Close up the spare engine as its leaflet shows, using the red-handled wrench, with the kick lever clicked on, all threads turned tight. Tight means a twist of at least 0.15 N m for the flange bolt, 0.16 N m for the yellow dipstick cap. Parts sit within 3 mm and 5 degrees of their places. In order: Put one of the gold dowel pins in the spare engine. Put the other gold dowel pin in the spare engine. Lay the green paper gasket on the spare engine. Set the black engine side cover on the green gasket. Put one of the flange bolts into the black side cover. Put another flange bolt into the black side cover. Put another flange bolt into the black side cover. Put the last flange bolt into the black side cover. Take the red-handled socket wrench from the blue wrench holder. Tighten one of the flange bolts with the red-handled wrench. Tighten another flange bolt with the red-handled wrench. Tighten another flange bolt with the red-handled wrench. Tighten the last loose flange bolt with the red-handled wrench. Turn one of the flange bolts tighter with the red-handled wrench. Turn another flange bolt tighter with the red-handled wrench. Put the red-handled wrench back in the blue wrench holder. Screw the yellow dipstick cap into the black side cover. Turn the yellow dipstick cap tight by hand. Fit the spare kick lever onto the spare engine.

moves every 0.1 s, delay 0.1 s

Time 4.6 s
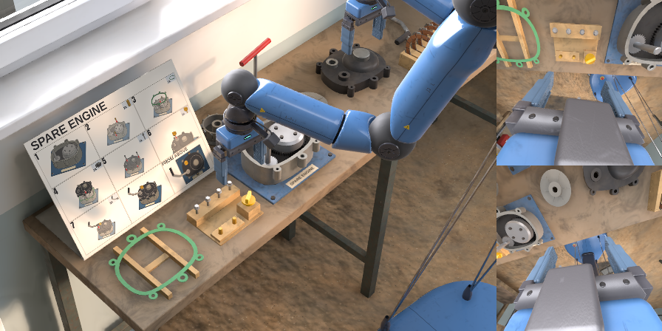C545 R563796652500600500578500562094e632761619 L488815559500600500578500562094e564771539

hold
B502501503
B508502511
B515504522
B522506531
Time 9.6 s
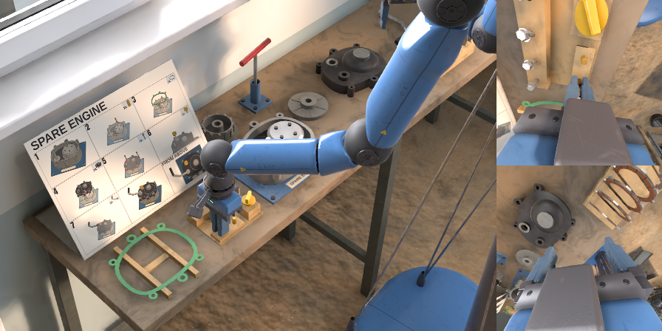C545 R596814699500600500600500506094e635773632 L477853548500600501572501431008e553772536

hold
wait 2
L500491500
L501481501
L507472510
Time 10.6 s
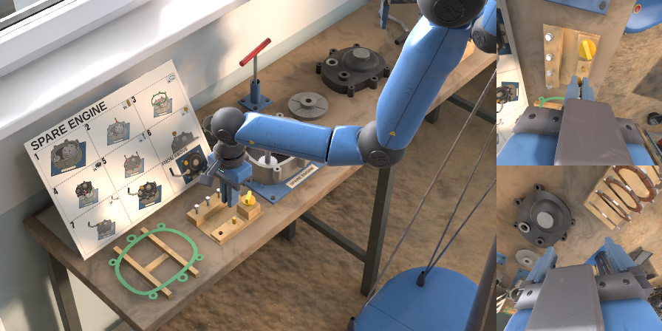C545 R596814699500600500600500506094e635773632 L484837560499600500572501431008e560773536

L534487546
L538488543
L542488540
L545488536
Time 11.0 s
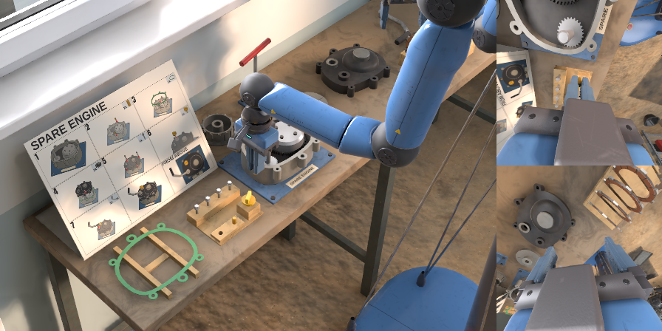C545 R596814699500600500600500506094e635773632 L499831580499600500572501431008e567775538

L547489533
L547496530
L543503527
L530512519
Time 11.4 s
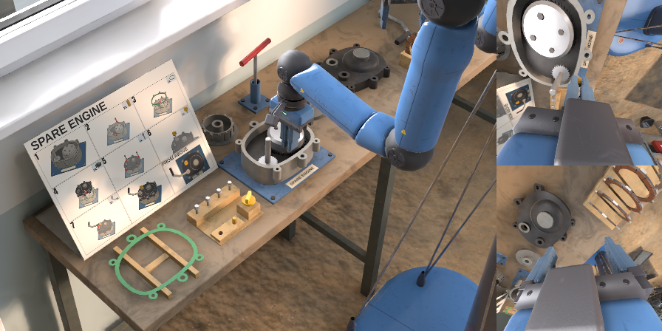C545 R596814699500600500600500506094e635773632 L519828594499600500572501430008e573775536

L515517510
L506512504
hold
hold
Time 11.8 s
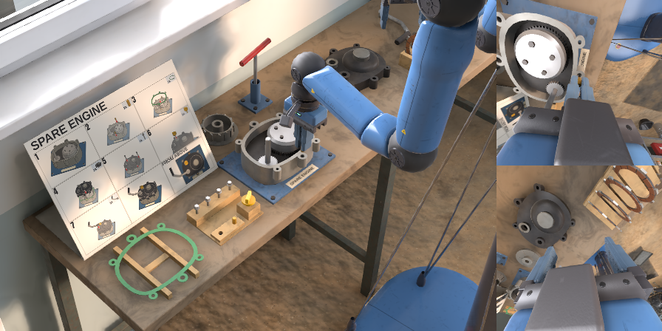C545 R596814699500600500600500506094e635773632 L525833598500600500572500431008e575775535

hold
L500505499
L500509499
L500509500
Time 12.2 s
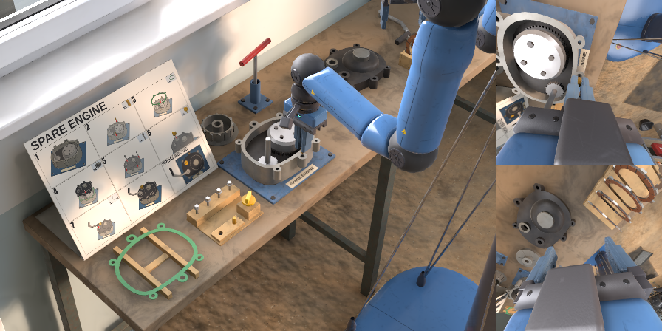C545 R596814699500600500600500506094e635773632 L525834598500600501572500431008e575775535

L500507500
L500507499
L501508499
L501509499
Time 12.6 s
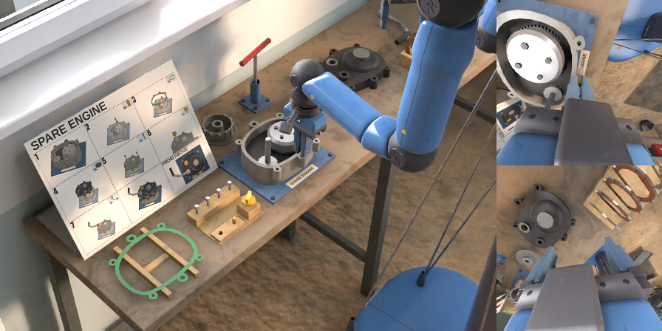C545 R596814699500600500600500506094e635773632 L525838598500600501572500431008e575775535

L501509498
R500500500 L502512497499500499500
L502513497
L502513497
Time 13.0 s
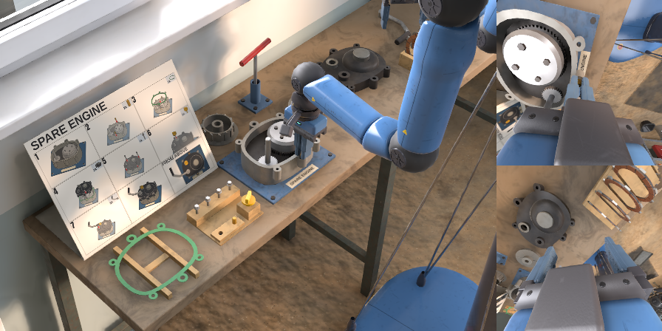C545 R597814699500600500600500506094e635773632 L526839598499600501572501431008e575775535

L502514496
hold
L502514496
L502514496498500498500
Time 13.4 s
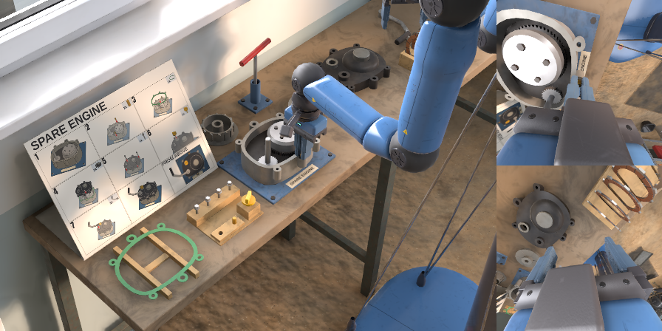C545 R597814699500600500600500506094e635773632 L526840598499600501572501431008e575775535

hold
hold
L501506498500500499500
L500501500500500500514
L500500500
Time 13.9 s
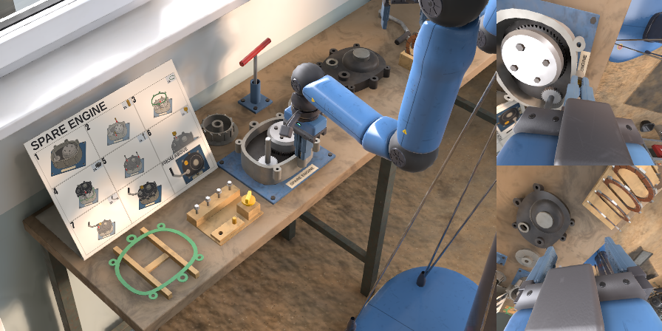C545 R597814699500600500600500506094e635773632 L526840598500600501572501431008e575775535

hold
hold
L500499500
hold
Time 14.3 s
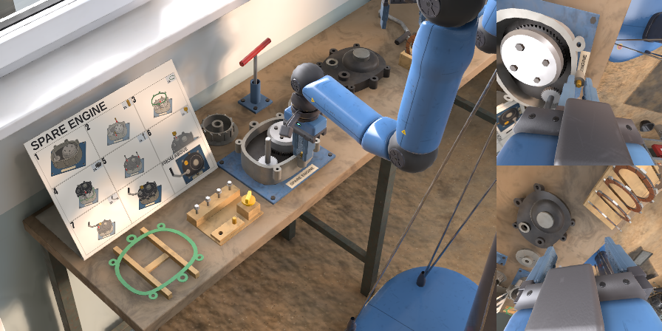C545 R596814699500600500600500506094e635773632 L526840598500600501572501431022e575775535

hold
hold
L500492500
L499485499
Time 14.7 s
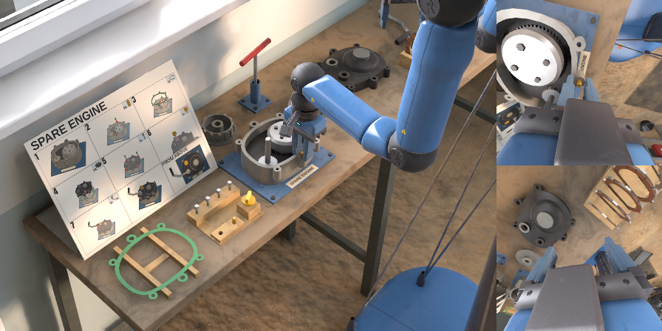C545 R596814699500600500600500506094e635773632 L525839598500600501572501431022e575775535

L492482491
L482483482
L470493470
L461503461500500500503
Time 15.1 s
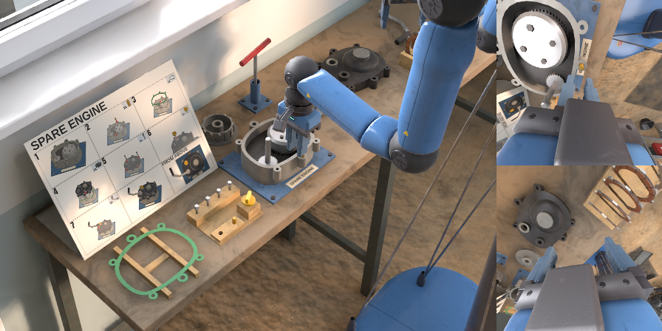C545 R596814699500600500600500506094e635773632 L520832592500600501572501430022e575775534

L457508456
L455508455
L455508455
L455508457499500501503
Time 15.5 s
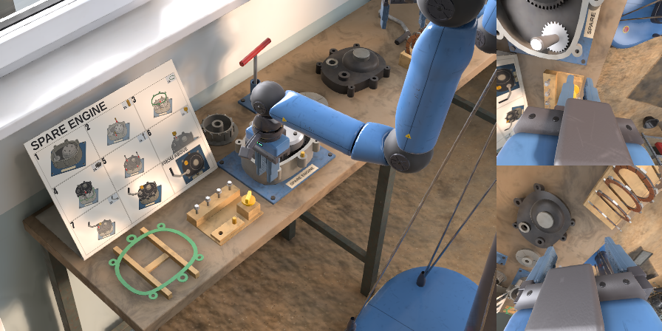C545 R596814699500600500600500506094e635773632 L501835573500600501572501431022e572775534

L461512461499500501503
L469516468499500500503
L480522481499500500503
L491524492499500501500
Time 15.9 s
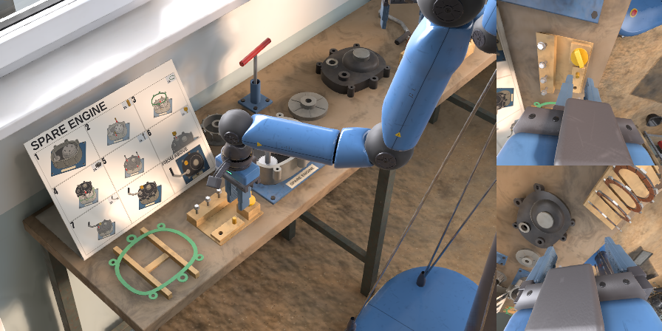C545 R596814699500600500600500506094e635773632 L486841557501600501572500431025e563774536

L498515498
L500504500
hold
hold
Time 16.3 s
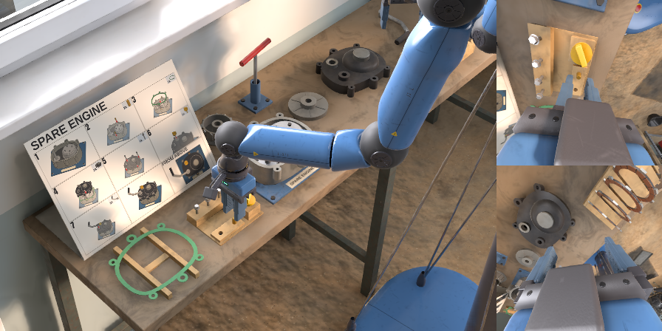C545 R596814699500600500600500506094e635773632 L484847556500600500572500431025e561774536

hold
hold
L500512501
L500522501500500500475
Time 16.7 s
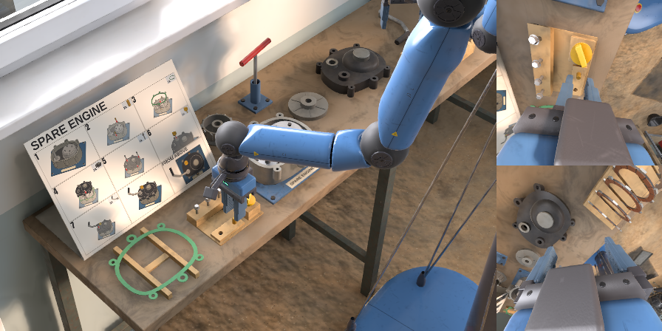C545 R596814699500600500600500506094e635773632 L484847556500600500572500431025e561774536

L500516501
hold
L500500500
hold
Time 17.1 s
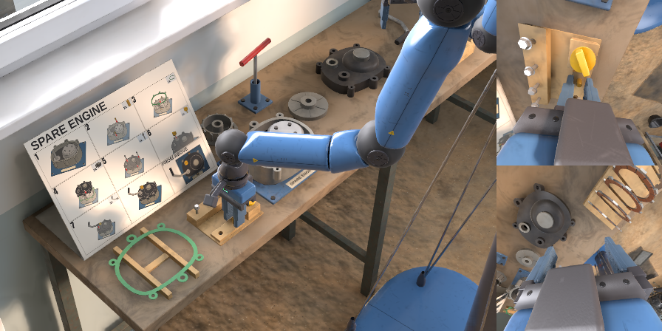C545 R596814699500600500600500506094e635773632 L484853556500600500572500431015e559773536

hold
hold
hold
L500491500
L500480501
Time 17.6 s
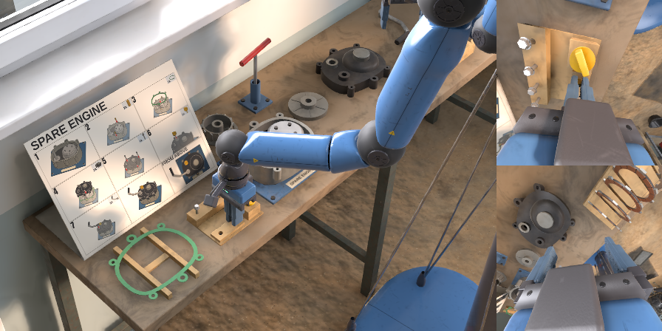C545 R596814699500600500600500506094e635773632 L484853556500600500572500431008e559773536

L501466504
L503457509
L505464522
L506477536
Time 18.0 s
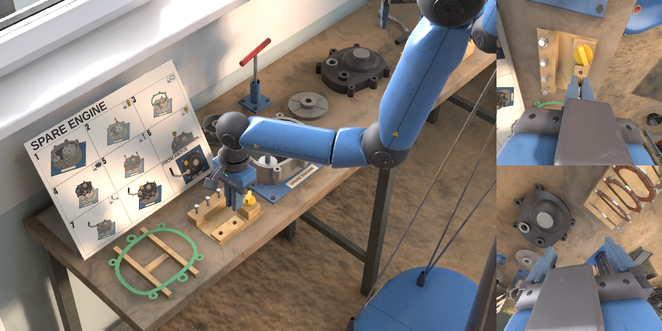C545 R596814699500600500600500506094e635773632 L485839558499600500572501431008e562774536

L507486548
L509490555
L510491557
L510491557
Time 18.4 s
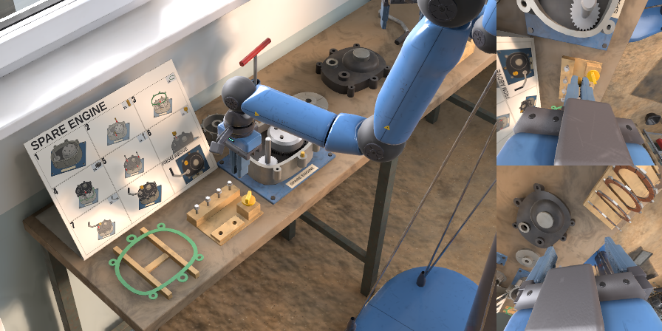C545 R596814699500600500600500506094e635773632 L488832578500600500572500431008e559773541

L510492556
L510492556
L509491557
L509492555
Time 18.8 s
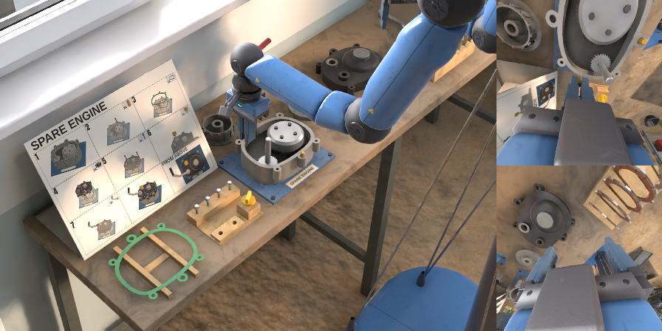C545 R596814699500600500600500506094e635773632 L492828604500600500572500431008e553770552

L508499548
L506507537
L504515522
L502519509
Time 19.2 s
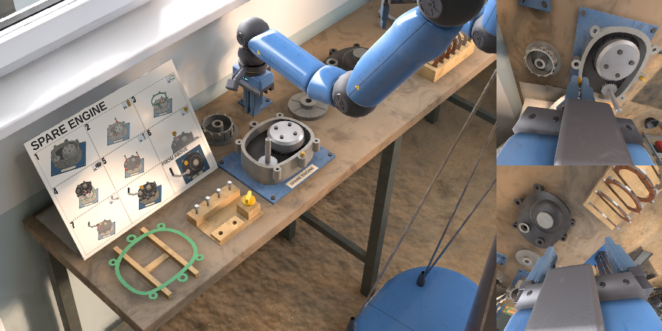C545 R596814699500600500600500506094e635773632 L495828625500600499572500431008e548764565

L501512502
L500503499
hold
hold
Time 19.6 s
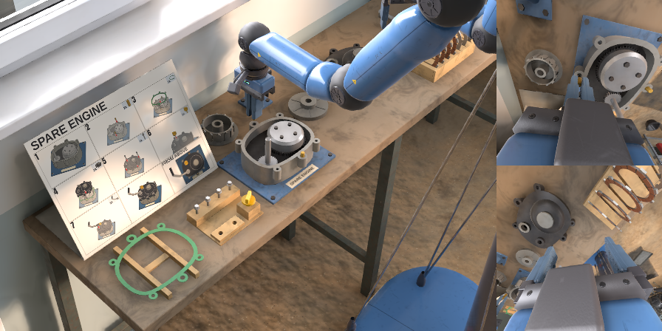C545 R596814699500600500600500506094e635773632 L496833628500600500572500431008e547762567

L500504500
L500509500
L500509499
L500507499
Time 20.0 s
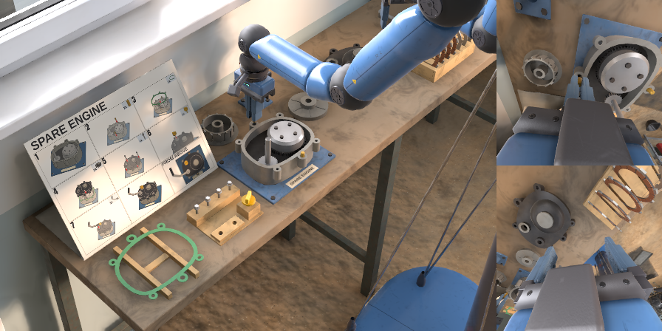C545 R596814699500600500600500506094e635773632 L496835627500600500572500431008e547762567

L500507499
L500507499
L501510498
L502511498
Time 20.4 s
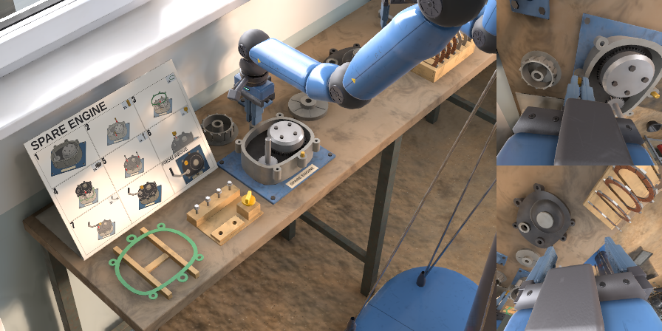C545 R596814699500600500600500506094e635773632 L496838628500600501572500431008e546762568

L502512497499500499500
L502514497
L502515496
L503514496498500499500
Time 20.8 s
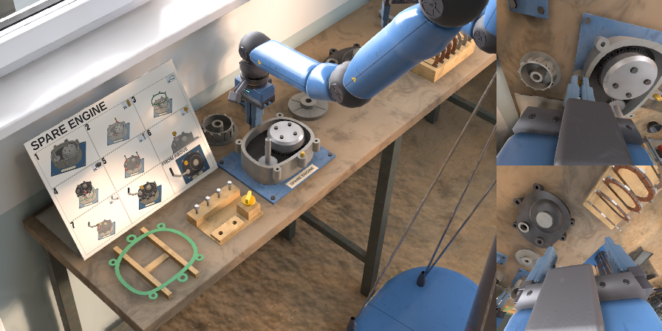C545 R597814699500600500600500506094e635773632 L496840628500600501572501431008e546761568

hold
hold
hold
L501507497500500499500
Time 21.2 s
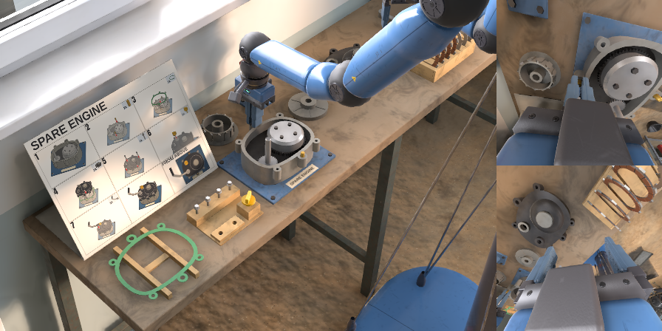C545 R597814699500600500600500506094e635773632 L496840628499600500572501431008e546761569

L500501499500500499507
L500500499
L500499500500500500500
hold
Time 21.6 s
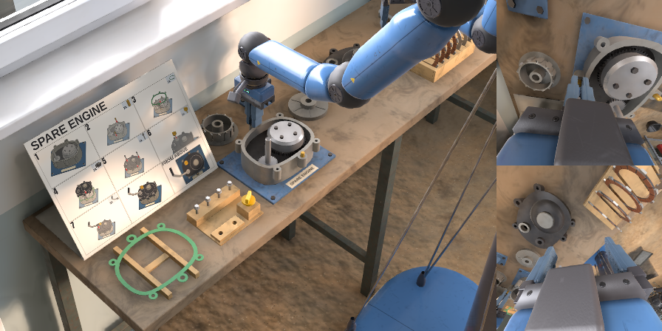C545 R596814699500600500600500506094e635773632 L496840628500600500572500431008e546762568

hold
hold
L500499499500500500513
hold
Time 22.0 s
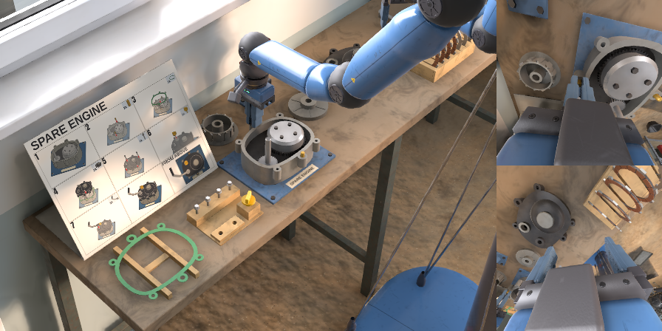C545 R596814699500600500600500506094e635773632 L496840628500600501572501431016e546762568

L500500500
hold
hold
hold
L500492500
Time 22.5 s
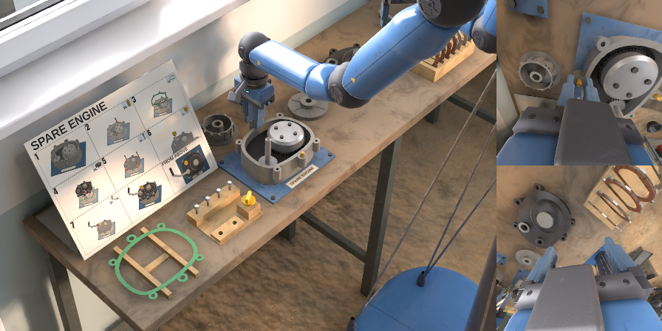C545 R596814699500600500600500506094e635773632 L496840627500600500572500431022e546762568

L499485497500500500520
L495485484
L489489468
L484495455
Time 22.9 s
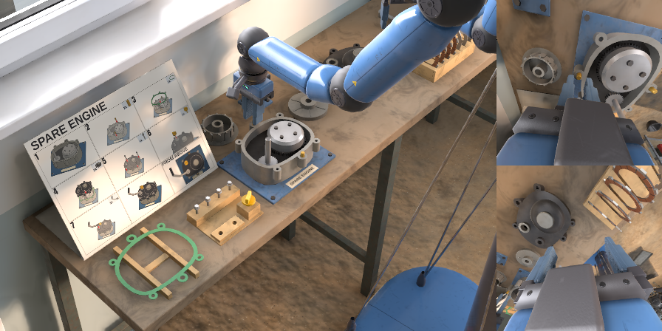C545 R596814699500600500600500506094e635773632 L495835625500600500572501431026e547763565

L481499447500499500500
L479501443
L479503443
L479504443
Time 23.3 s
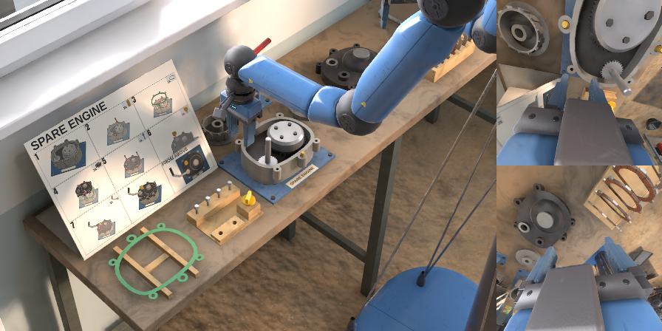C545 R596814699500600500600500506094e635773632 L487833602500600501573501431042e550769553

L480504444499499500500
L480505444
L479505443
L479505443
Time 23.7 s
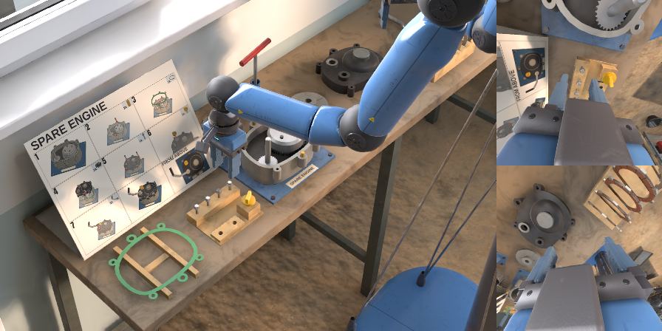C545 R596814699500600500600500506094e635773632 L478835577500600501573500432042e551771544

L479506443
L479507443
L479508444499499500500
L479509444
